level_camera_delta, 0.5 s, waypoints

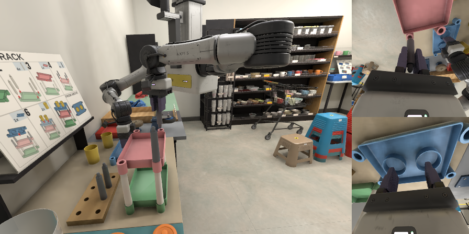R -258 374 712, 0 100 0, -6 0 100, 63. L -70 159 569, 0 100 0, -93 0 37, 17. Base. Camera 1280, -1 33 94, 100 4 0

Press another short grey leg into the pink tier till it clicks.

R500500500 L502509500500500500491 B500500500
